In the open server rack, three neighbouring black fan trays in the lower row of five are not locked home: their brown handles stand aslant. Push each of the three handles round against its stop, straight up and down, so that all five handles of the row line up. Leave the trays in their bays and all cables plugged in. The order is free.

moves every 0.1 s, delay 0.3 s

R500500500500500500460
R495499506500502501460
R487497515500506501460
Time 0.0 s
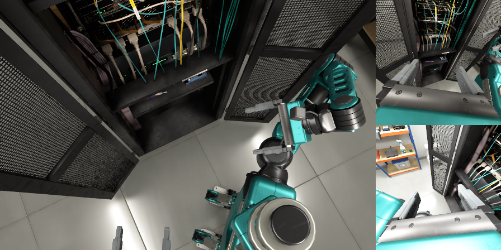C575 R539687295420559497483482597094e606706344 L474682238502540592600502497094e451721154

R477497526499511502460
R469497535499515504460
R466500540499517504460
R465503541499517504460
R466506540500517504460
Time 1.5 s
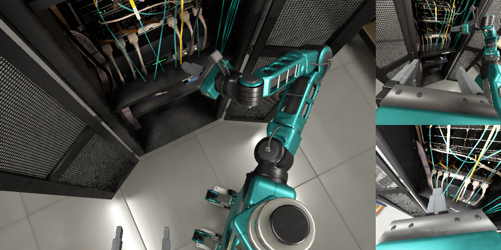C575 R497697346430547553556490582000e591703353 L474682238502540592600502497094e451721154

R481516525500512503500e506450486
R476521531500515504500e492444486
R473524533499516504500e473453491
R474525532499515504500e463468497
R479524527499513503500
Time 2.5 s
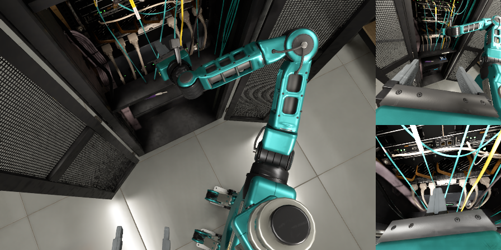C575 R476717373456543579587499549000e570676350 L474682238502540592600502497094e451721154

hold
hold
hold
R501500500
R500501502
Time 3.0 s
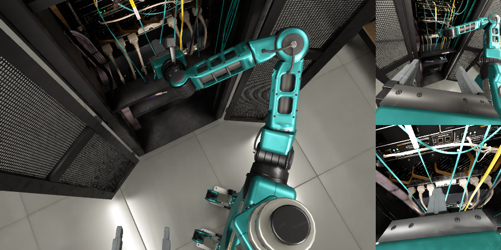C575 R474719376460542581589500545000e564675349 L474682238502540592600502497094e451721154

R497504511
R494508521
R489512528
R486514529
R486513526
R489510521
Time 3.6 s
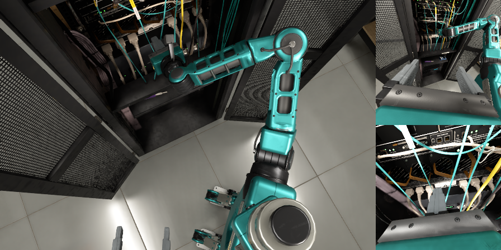C575 R473721381460542581590500545000e564676350 L474682238502540592600502497094e451721154

R492506515
R494501510
R496492507
R498484505
R499480503
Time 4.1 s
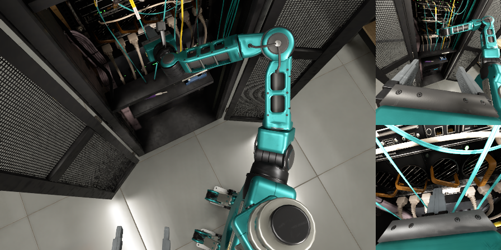C575 R466727394460542581589500545000e558679352 L474682238502540592600502497094e451721154

R499474503
R502475503
R506484503
R510492506
R513497508
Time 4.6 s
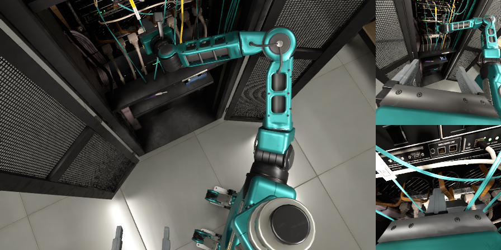C575 R465719397459542581589500545000e559677351 L474682238502540592600502497094e451721154

R516497510
R519498513
R521498514
R522498515
R523498515
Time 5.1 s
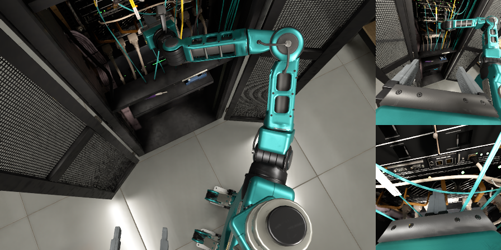C575 R467715397457543579588501548000e564678351 L473682238502540592600502497094e451721154

hold
hold
R511498508
R501497500
R503492489
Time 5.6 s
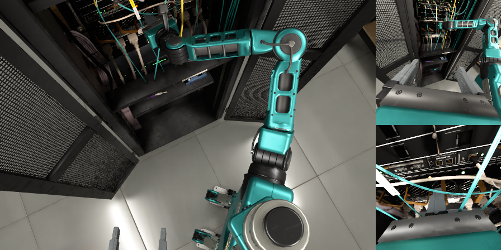C575 R467715397454543578586502551000e567680352 L472682238502540592600502497094e451721154

R509486477
R515484467
R516486464
R506494462500499500500
R492503461500497500500
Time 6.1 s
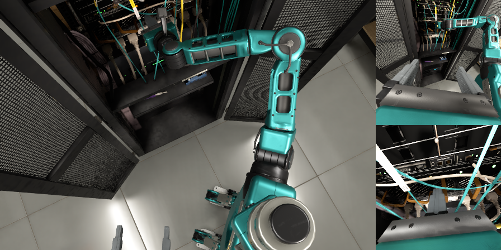C575 R469712393459542581589500545000e564676350 L474682238502540592600502497094e451721154

R478515467500497499500
R470523477499497499500
R471523488499497500500
R476519497
R483514507500498500500
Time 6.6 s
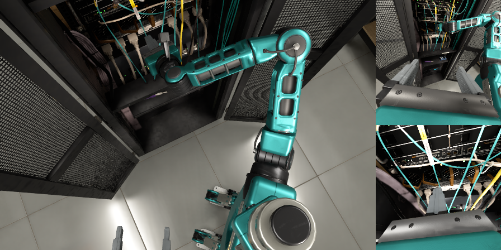C575 R468711372457542580588500548000e561670346 L474682238502540592600502497094e451721154

R486511516
R486513524
R484515527
R485514525
R488510521
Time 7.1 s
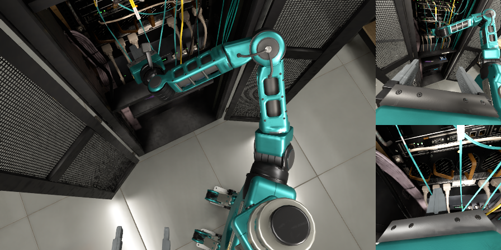C575 R456721373454542578586500551000e548671346 L474682238502540592600502497094e451721154

R492505515
R494500509
R496492506
R497484505
R498480503
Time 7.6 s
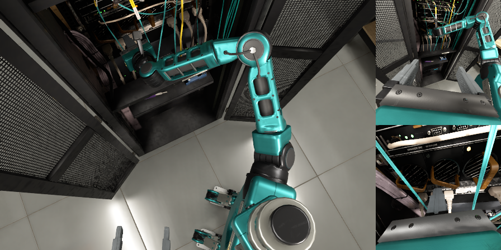C575 R449727386454543578586500551000e542675347 L474682238502540592600502497094e451721154

R498473503
R501473504
R506483504
R510491507
R512496508
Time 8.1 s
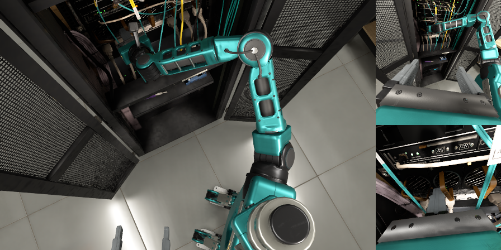C575 R447719388454543578586500551000e543673346 L474682238502540592600502497094e451721154

R516496511
R519497513
R520497514
R521497515
hold
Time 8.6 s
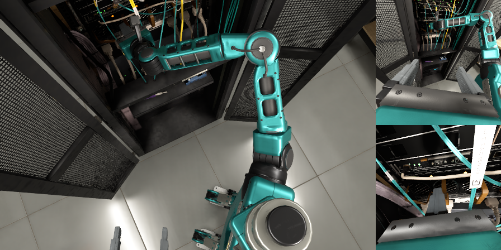C575 R448715388451543576584500554000e548673347 L473682238502540592600502497094e451721154

hold
R521497515
hold
R519497514
R510497508
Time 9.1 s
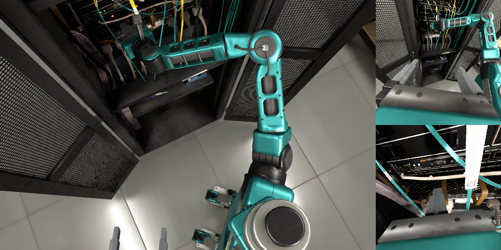C575 R449715389449543574583502556000e550674348 L473682238502540592600502497094e451721154

R501496499
R504491489
R511485478
R517484469
R517486466
R507495463500499500500
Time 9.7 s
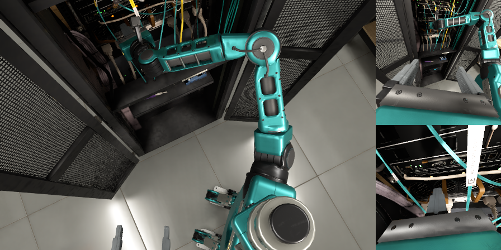C575 R450713386453542577586500552000e546671346 L474682238502540592600502497094e451721154

R494504462500498500500e488499496
R479515468500497500500e474510502
R470522478500497500500e467516503
R471522488500497500500e470517503
R476519496500497500500e478513501
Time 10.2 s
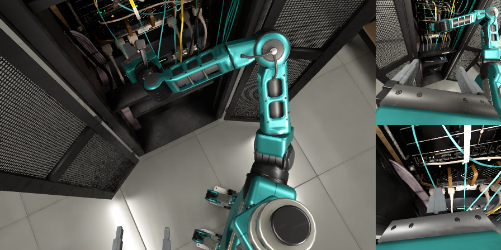C575 R452710366451542577585500553000e549667343 L474682238502540592600502497094e451721154

R483514507
R486511516
R484513523
R482515526
R483513524
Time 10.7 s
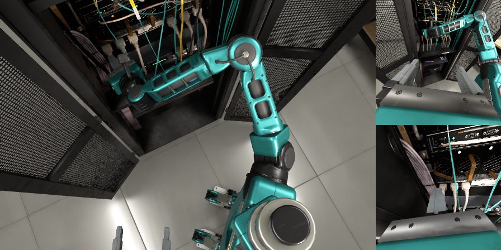C575 R439720364449542575582500557000e535674344 L474682238502540592600502497094e451721154

R486511520
R490506514
R494500509
R496492506
R497484504
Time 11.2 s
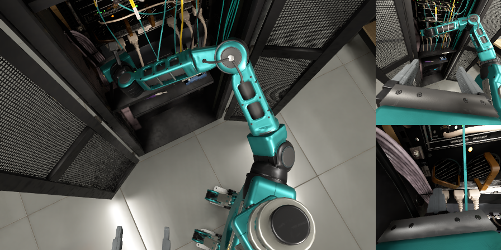C575 R431727376449542575582500557000e528680344 L474682238502540592600502497094e451721154

R498479503
R498472503
R502474504
R506484504
R510491507
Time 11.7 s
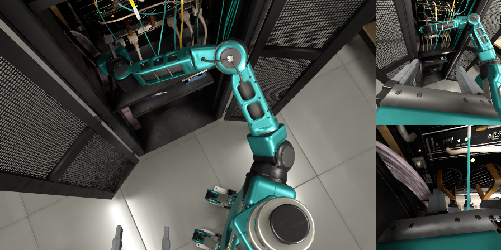C575 R429721379448542574582500557000e528679344 L474682238502540592600502497094e451721154

R513495510
R516495512
R520496515
R521496517
R523496518
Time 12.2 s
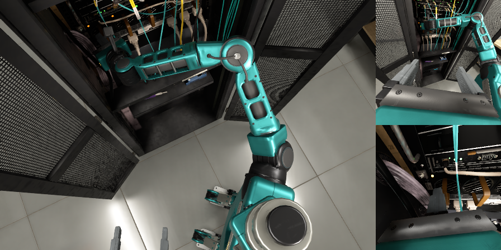C575 R430716380446543573581500559000e532677344 L473682238502540592600502497094e451721154

R523496518501506499500
hold
hold
R510496509
R501495500
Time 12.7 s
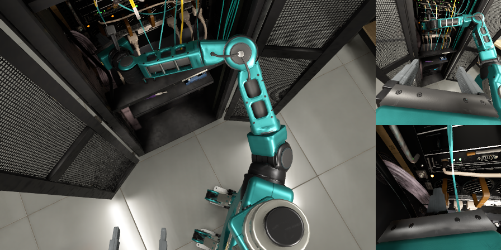C575 R430716380444542571579501562000e535677346 L473682238502540592600502497094e451721154

R504490490e492496494
R512484479
R520484469
R522485468
R520487473e514492500
